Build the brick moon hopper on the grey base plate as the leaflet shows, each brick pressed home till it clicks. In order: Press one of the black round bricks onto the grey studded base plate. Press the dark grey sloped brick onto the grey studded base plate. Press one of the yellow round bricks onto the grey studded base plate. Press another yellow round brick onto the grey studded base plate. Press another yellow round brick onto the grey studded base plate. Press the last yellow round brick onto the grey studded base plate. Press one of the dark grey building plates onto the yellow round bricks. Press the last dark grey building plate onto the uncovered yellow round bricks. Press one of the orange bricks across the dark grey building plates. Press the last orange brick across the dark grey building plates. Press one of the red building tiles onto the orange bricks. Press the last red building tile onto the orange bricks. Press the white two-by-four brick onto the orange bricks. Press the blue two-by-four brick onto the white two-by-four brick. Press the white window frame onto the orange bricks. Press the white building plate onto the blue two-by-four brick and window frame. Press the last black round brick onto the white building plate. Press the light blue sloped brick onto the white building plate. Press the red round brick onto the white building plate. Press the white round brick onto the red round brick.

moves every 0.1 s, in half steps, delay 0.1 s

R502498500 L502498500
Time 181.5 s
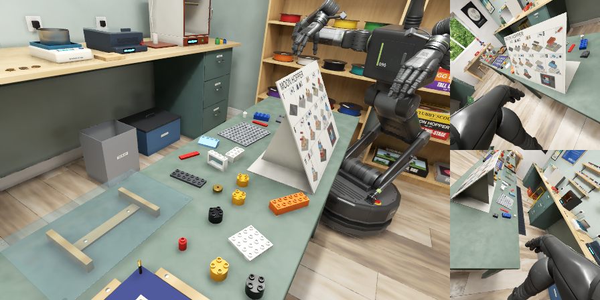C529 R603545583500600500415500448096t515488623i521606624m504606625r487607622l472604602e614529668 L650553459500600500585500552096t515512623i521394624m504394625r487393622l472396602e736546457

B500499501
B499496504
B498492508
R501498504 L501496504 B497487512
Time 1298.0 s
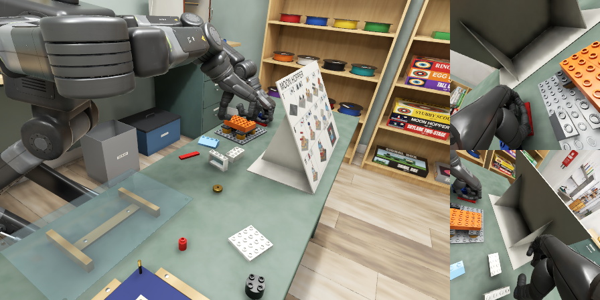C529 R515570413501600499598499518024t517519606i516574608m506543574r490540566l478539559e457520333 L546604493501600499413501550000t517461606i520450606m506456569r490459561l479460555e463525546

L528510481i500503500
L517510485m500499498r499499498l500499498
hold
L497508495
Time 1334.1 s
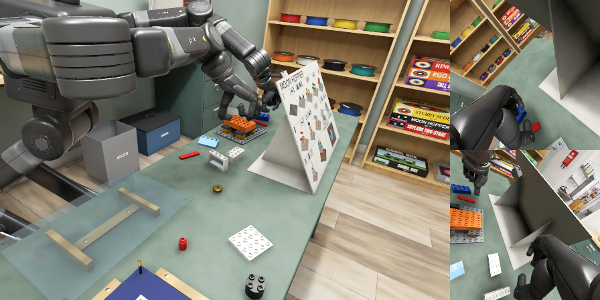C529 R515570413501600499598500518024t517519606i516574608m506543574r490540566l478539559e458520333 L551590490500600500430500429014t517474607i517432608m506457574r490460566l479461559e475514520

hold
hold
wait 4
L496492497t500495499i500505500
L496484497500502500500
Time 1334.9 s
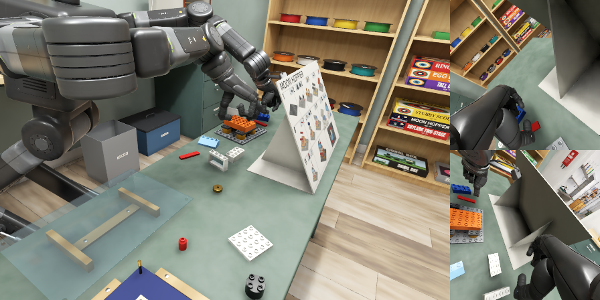C529 R515570413501600499598500518024t517519606i516574608m506543574r490540566l478539559e458520333 L551591490500600500429500429014t517474607i517432608m506457574r490460566l479461559e475514520

L496464499500510500500t500496500
L494452501500520500500i501505500
L490454500500536498500t500499500i501505500
L485470501500550500500t500498500i501505500e476484550
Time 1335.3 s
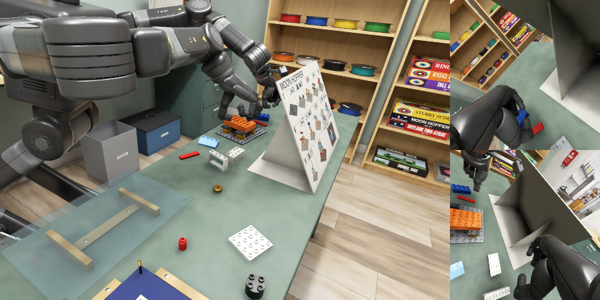C529 R515570413501600499598500518024t517519606i516574608m506543574r490540566l478539559e458520333 L551585491500600500425500434007t517469606i518437608m506457574r490460566l479461559e473511523

L485486505500562500500t500497500i500505500
L485496505500566500500t500497500i500505500
L485500505500568500500t500497500i500505500
L485500505500568500500t500497500i501505500
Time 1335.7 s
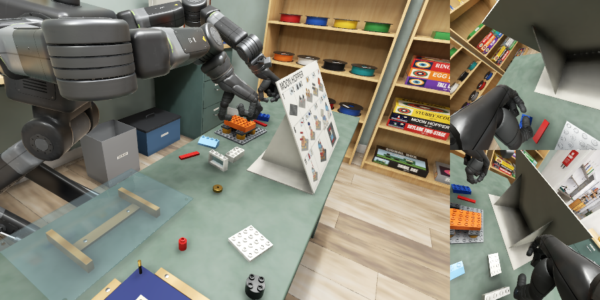C529 R515570413501600499598500518024t517519606i516574608m506543574r490540566l478539559e458520333 L548581492500600500405500468001t517466607i519444608m506457574r490460566l479461559e468508534

L483500505500568500500t500497500e474520548
L483500503498566500500t500497500e478518538
L483500503498566500500t500497500
L485506505500560500500t500496500
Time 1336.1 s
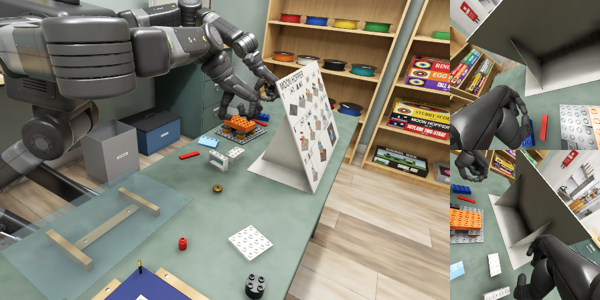C529 R515570413501600499598499518024t517519606i516574608m506543574r490540566l478539559e457520333 L546581493500600500401500515000t517463607i519448608m506457574r490460566l479461559e462510545

L487514504500548500500t500495500
L490528500500534500500t500499499i500502499
L492548498500518500500t500498498i500504498m500500498r500500498l500500498
L494558499m500500497r500500497
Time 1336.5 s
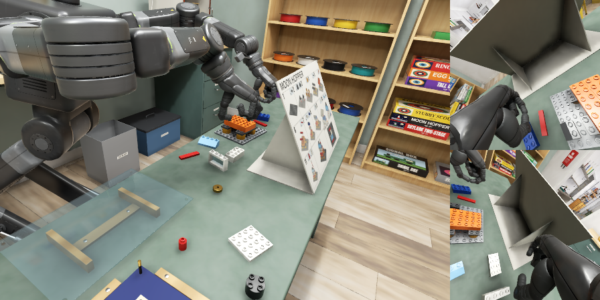C529 R515570413501600499598500518024t517519606i516574608m506543574r490540566l478539559e457520333 L544583494500600500412500547000t517460607i519448609m506457574r490460566l479461559e460516549

L494550499500502500500m500500497r500500497l501500497
L495532497t501498499m500500497r500499498l501499498
Lm500500497r500499498l500499498
hold
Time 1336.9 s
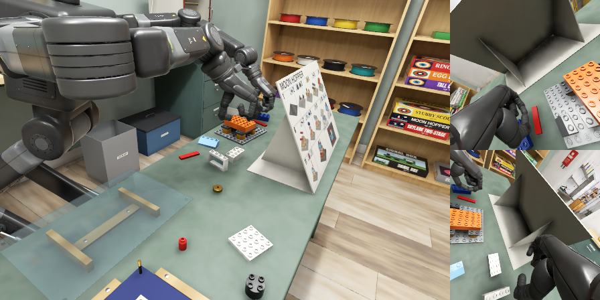C529 R515570413501600499598500518024t517519606i516574608m506543574r490540566l478539559e457520333 L544593494500600499413500550000t517460606i519449608m506456571r490459562l479461557e460521549

L496502497l500500499
L496502497
hold
Li500502499
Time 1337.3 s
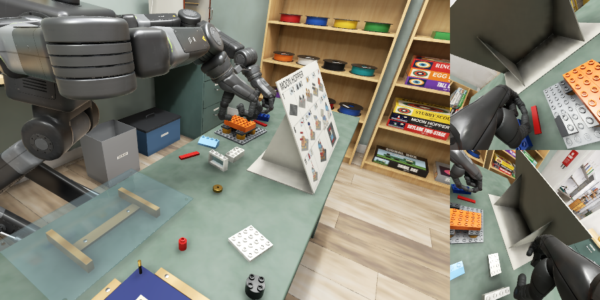C529 R515570413501600499598499518024t517519606i516574608m506543574r490540566l478539559e457520333 L544593494500600499413500550000t518461607i519449608m506456569r490459561l478460555e461521549

hold
Li500501499
hold
Lt500499498
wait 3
L495514497
L495528497e510514490
L494540499t500498500e510520490
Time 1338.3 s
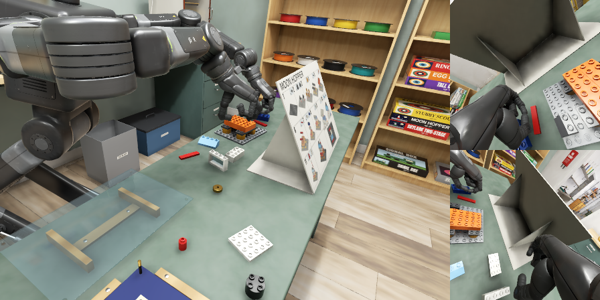C529 R515570413501600499598499518024t517519606i516574608m506543574r490540566l478539559e457520333 L544595494500600499413500550000t517461605i519449608m506456569r490459561l478460555e461522549

L496540497
L495536497
L495530497
L495522497
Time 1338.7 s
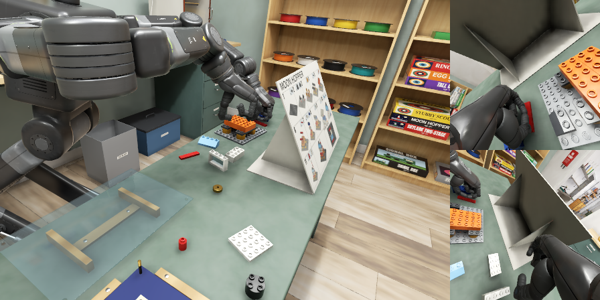C529 R515570413501600499598500518024t517519606i516574608m506543574r490540566l478539559e457520333 L544602494500600499413500550000t517461606i519449608m506456569r490459561l478460555e462524548

L497518495
L501512494
L508510489t501497498i501502499
L522510484t501496498m500499498r500499498l500499499
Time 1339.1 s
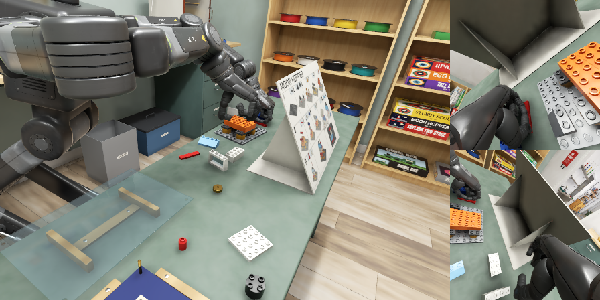C529 R515570413501600499598499518024t517519606i516574608m506543574r490540566l478539559e458520333 L545604494500600499413501550000t517461606i520450607m506456568r490459561l478460555e463526547

L533510480i500503499l500499498
L528508481m500500497r500499497
L519508487m500500498l500500498
L505508493t501495499
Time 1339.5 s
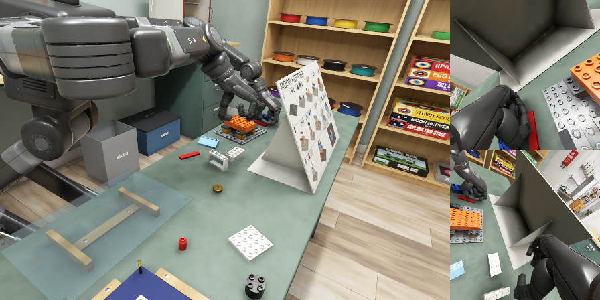C529 R515570413501600499598500517024t517519606i516574608m506543574r490540566l478539559e458520333 L551604491500600499413501550000t517461605i520450606m506456566r490458558l478459553e466528542

L497506495
L495496497
L495484497t501496499
L494466499t501500500i500498500m500500502r500501502l501500502
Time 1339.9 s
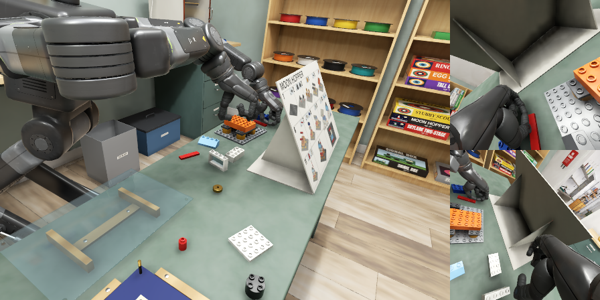C529 R515570413501600499598500518024t517519606i516574608m506543574r490540566l478539559e458520333 L552604490500600499413500550000t517460606i519450607m506456565r490458558l478459552e467529540

L494456499t500507501i499489501r500502503l501502503e500484500
L495468497t500512501i498484500m500501507r500502507l501502505e503488495
Lt499512500i498486500l500501503e506502491
Lt500508500m500500506l500500502
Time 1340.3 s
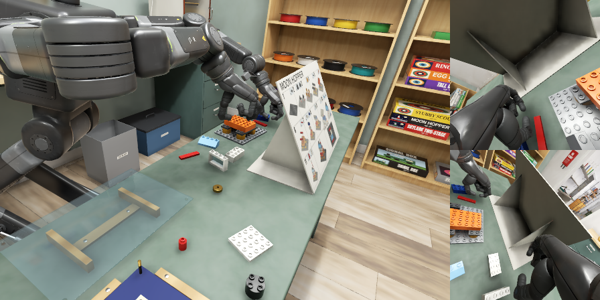C529 R515570413501600499598499518024t517519606i516574608m506543574r490540566l478539559e458520333 L552597490500600499413500550007t518469607i518437608m506457570r490460563l479461556e467524541

Lt500503500r500500502l500500502
hold
L494496499l500500502
L494490499
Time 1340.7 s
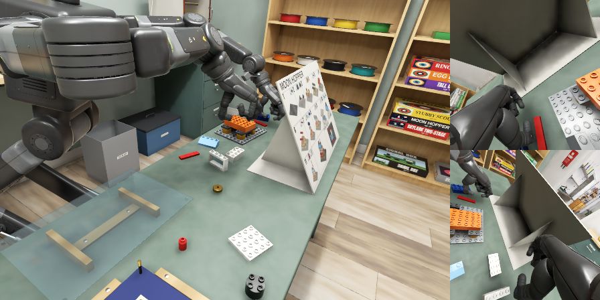C529 R515570413501600499598500518024t517519606i516574608m506543574r490540566l478539559e457520333 L552598490500600499413500550014t517474607i517432607m506456574r490460566l479461559e467524541

L496474497502494498500
L496456497502486498500
L495450495500472500500
L493460496500456502500
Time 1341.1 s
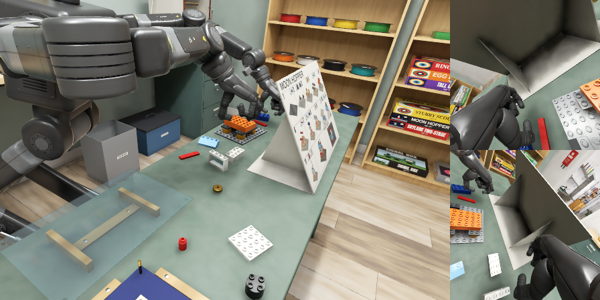C529 R515570413501600499598500518024t517519606i516574608m506543574r490540566l478539559e457520333 L552591490500600500410500544014t517474607i517432607m506456574r490460566l478461560e466521541

L495476497500444500500
L496490497502436500500
L495500497500432500500
L495502497500430500500e523492456
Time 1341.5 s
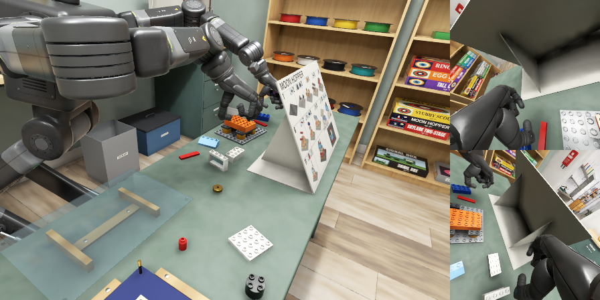C529 R515570413501600499598499518024t517519606i516574608m506543574r490540566l478539559e457520333 L552587490500600500400500507014t517474607i517432607m506456574r490460566l478461560e466513539

L495500497500432500500e522506460
L495498497500432500500
L494502499500434500500
L495502497502436500500
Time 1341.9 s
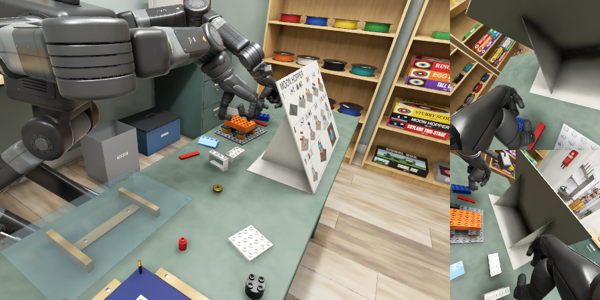C529 R515570413501600499598500518024t517519606i516574608m506543574r490540566l478539559e458520333 L551587490500600500408500460014t517474607i517432607m506456574r490460566l478461560e470511531

L495502497502444500500
L496502497500458500500
L496508499500474500500
L496516499
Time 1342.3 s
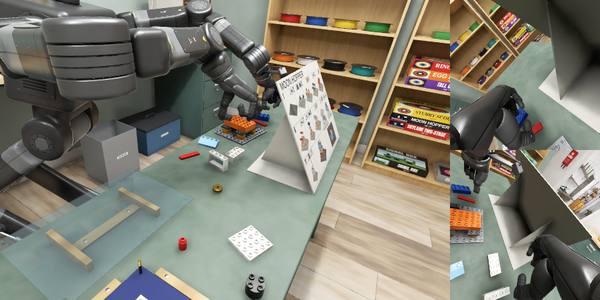C529 R515570413501600499598500518024t517519606i516574608m506543574r490540566l478539559e458520333 L551587490500600500428500431014t517474607i517432607m506456574r490460566l478461560e474513522

L496522497
L498518498500500500500
L498510498
hold
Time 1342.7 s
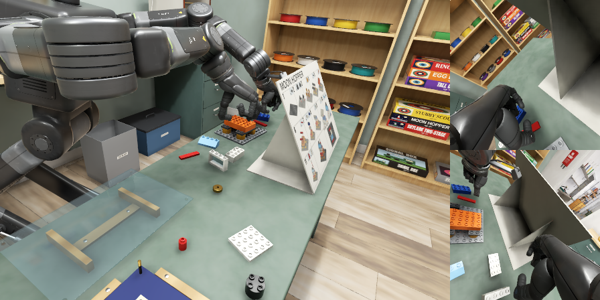C529 R515570413501600499598500518024t517519606i516574608m506543574r490540566l478539559e458520333 L551591490500600500430500429014t517474607i517432607m506456574r490460566l478461560e475515521

hold
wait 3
L496494499t500495500i500505501
L496484499500502500500
L494464499500508500500i501505500
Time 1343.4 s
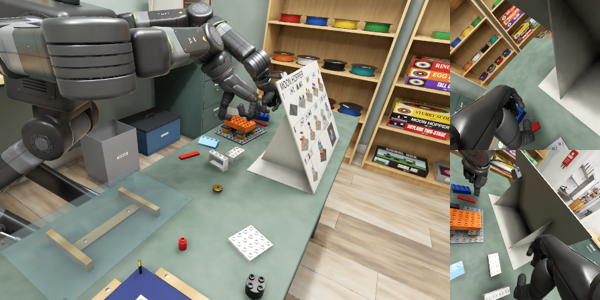C529 R515570413501600499598500518024t517519606i516574608m506543574r490540566l478539559e458520333 L551590490500600500429500429011t517471607i517435608m506456574r490460566l478461560e475515521

L492452500500520500500i501506500
L489456502500536500500t500499500i501506500e482480537
L487470504500552500500t500498500i500505500e475486552
L485486505500562500500t500497500i500506500e474498558
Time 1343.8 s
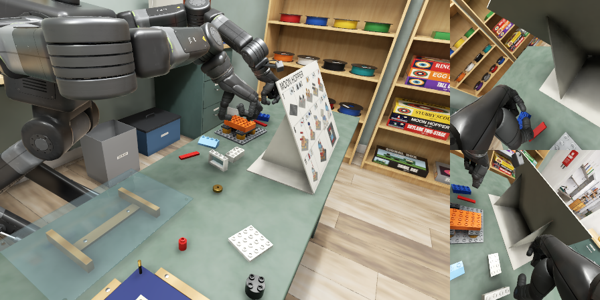C529 R515570413501600499598499518024t517519606i516574608m506543574r490540566l478539559e458520333 L550582491500600500418500443004t517468607i518442608m507456574r490460566l478461560e472511526

L483496505500566500500t500496500i501506500e471510564
L483498505500566498500i501506499e472516560
L483500505500566500500t500497500e471518555
L485500505500568500500t500497499e474522548
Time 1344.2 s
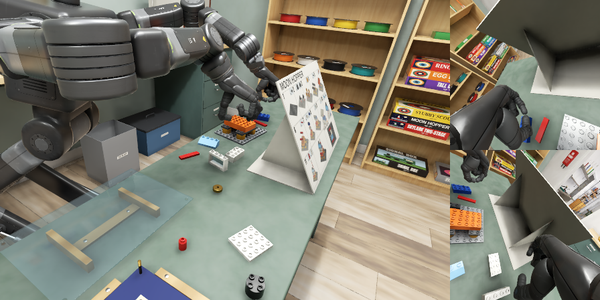C529 R515570413501600499598500518024t517519606i516574608m506543574r490540566l478539559e458520333 L547581492500600500401500485000t517464607i519448608m507456574r490460566l478461560e466509538

L483500505500568500500t500496500e478524540
L483502505500566500500t500496500e481528535
L485504503498560500500t500495500e489536526
L487514502500548500500t500499499i500501499e495538517
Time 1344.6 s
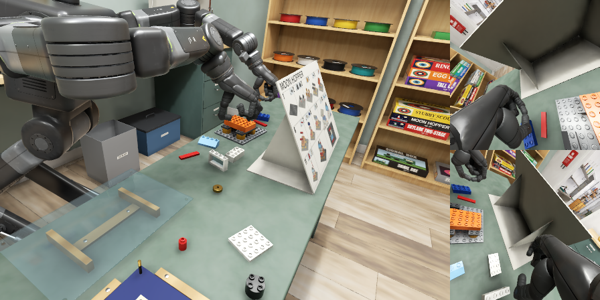C529 R515570413501600499598500518024t517519606i516574608m506543574r490540566l478539559e457520333 L545581493500600500405500531000t517461607i519449608m507456574r490460566l478461560e460512547

L490528500500534500500t500498498i500503498m500500498r500499498l501500498e500538508
L492546498500518500500m500500497r500500497l501500497e509536498
L494560499500508500500m500500497
L495552497t501498499m500500497r500500497l500499498
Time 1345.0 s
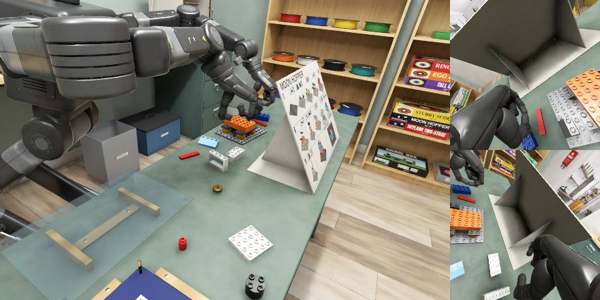C529 R515570413501600499598499518024t517519606i516574608m506543574r490540566l478539559e457520333 L544587494500600500413500550000t517461606i519449607m507456572r490460564l479461557e460517549

L495532497m500500497
L495512497l500499499
Lr499499499l500500499
Ll500500499
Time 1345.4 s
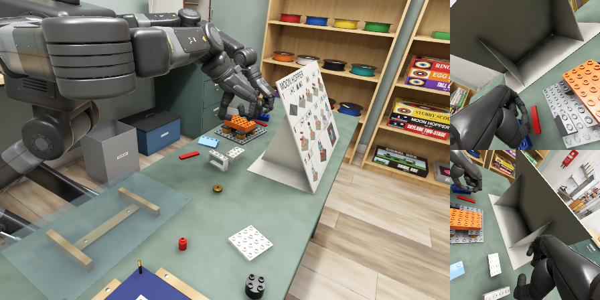C529 R515570413501600499598500518024t517519606i516574608m506543574r490540566l478539559e457520333 L544593494500600500414500550000t518461606i519449607m507456569r490460561l479460556e460521549

hold
Li500502499
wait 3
Li500501499
hold
hold
L498514498
L498528498
L498540498
L496540497
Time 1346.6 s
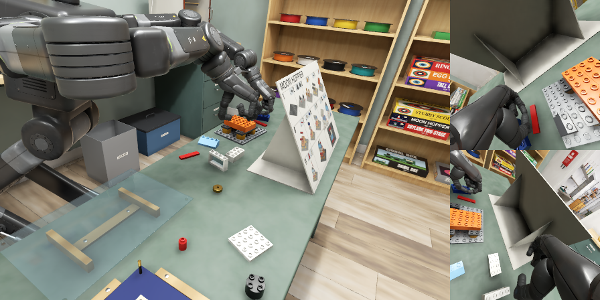C529 R515570413501600499598499518024t517519606i516574608m506543574r490540566l478539559e457520333 L544596494500600500414500550000t518461606i519449607m507456568r490459561l478460555e461522549

L495536497t500499499
L495528497
L495522495
L497518495
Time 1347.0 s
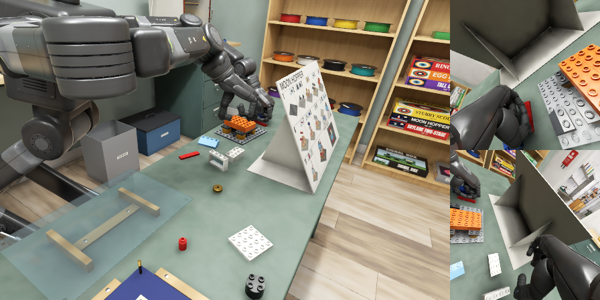C529 R515570413501600499598500518024t517519606i516574608m506543574r490540566l478539559e457520333 L544603494500600500414500550000t517461606i519449607m507456568r490459561l478460555e462526548

L501512494t500498499
L508510491t500496498i500502499m500500499r500500499
L523510484i500502500m500500498r500499498l500499498
L533510480m500500497e528522461
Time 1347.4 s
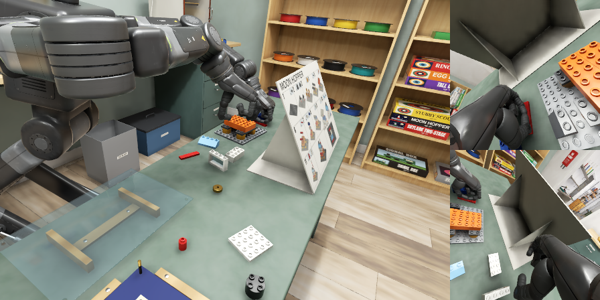C529 R515570413501600499598499518024t517519606i516574608m506543574r490540566l478539559e457520333 L545604493500600499413501550000t517461605i520450606m507456568r490459561l478460555e463527547

L528510481t501496499i501503500r500499498e526520462
L517510487l501500499
L505508493
L499506496m500499499r500500499
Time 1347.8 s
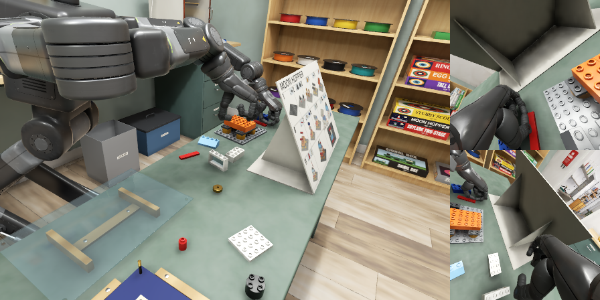C529 R515570413501600499598500518024t517519606i516574608m506543574r490540566l478539559e458520333 L552604490500600499414500550000t517461605i520450606m507456565r490458558l478459553e467529541

L495496497
L495484497
L495468497t500500499i499499500m500501502r500500502l500500501
L495456497t500507501i498490501m500501506r500500504l500500503
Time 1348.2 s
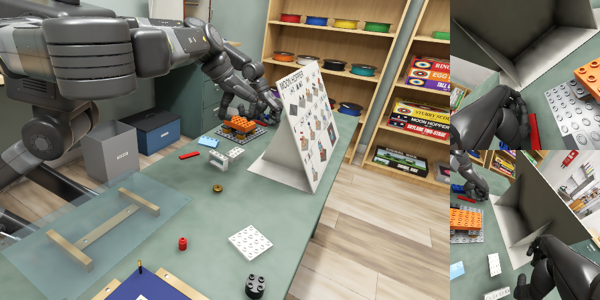C529 R515570413501600499598500518024t517519606i516574608m506543574r490540566l478539559e458520333 L552604490500600500414500550000t518461606i521450607m507455564r490458558l479459552e467528540

L494468499t500510501i498484501m500502508r500503505l501503504
Lt500511501i498485500m499500507r500502506l501502505
L496500497r500501505l500501504
Lr500500502
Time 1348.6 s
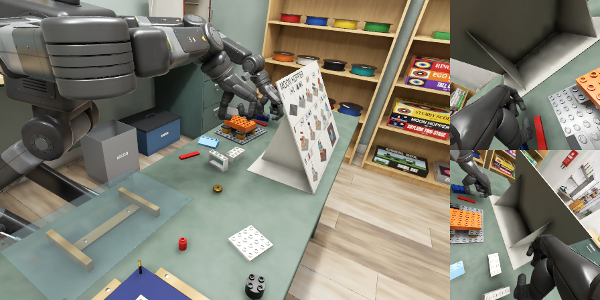C529 R515570413501600499598499518024t517519606i516574608m506543574r490540566l478539559e457520333 L552598490500600500414500550008t517470607i518436608m507457572r490460563l479461557e466526542

Lm500500501r500499501
L495496497
L495488497
L495474497500494500500
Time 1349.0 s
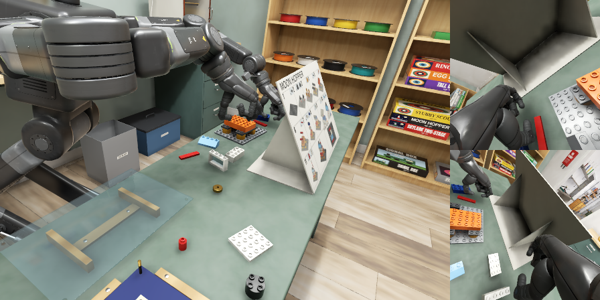C529 R515570413501600499598500518024t517519606i516574608m506543574r490540566l478539559e458520333 L552597490500600500414500550014t518473607i518432607m506456574r490460566l478461559e467526542

L495456497500486500500
L496450497500472498500e502462492
L495460497502456500500
L495476497502442500500
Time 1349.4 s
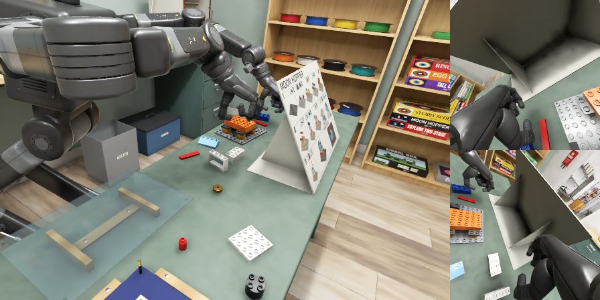C529 R515570413501600499598500518024t517519606i516574608m506543574r490540566l478539559e458520333 L552589491500600499407501538014t518473607i518432607m506456574r490459566l478461559e466520542

L495490497500436500500
L495498497500432500500
L495502497500432500500
L495502497500432500500e524492450
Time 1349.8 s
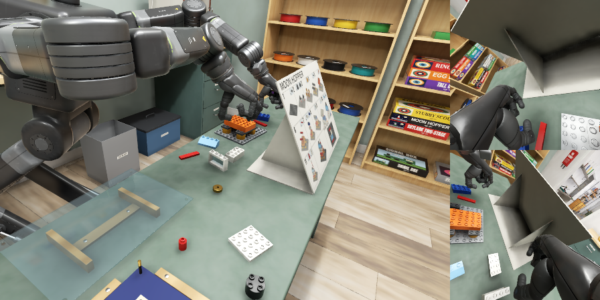C529 R515570413501600499598500518024t517519606i516574608m506543574r490540566l478539559e458520333 L552587490500600500400500495014t518473607i518432607m506456574r490459566l478461559e467512537

L495502497500432500500
L495498497500434500500
L495502497502436500500
L496502497502444500500
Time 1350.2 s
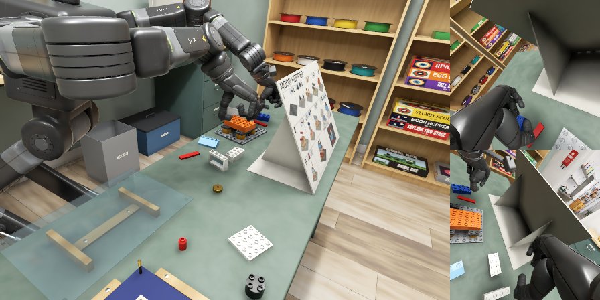C529 R515570413501600499598499518024t517519606i516574608m506543574r490540566l478539559e457520333 L551587490500600500413500450014t518473607i518432607m506456574r490459566l478461559e471510528

L496504497500458500500
L496508499500476500500
L496518499500488500500
L496520497
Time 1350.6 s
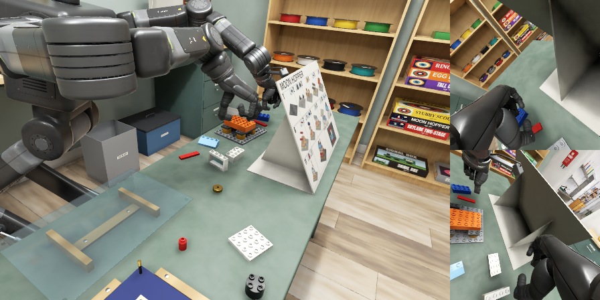C529 R515570413501600499598500518024t517519606i516574608m506543574r490540566l478539559e458520333 L551588490500600500429500430014t518473607i518432607m506456574r490459566l478461559e474512521

L496516497
L496510497
hold
hold
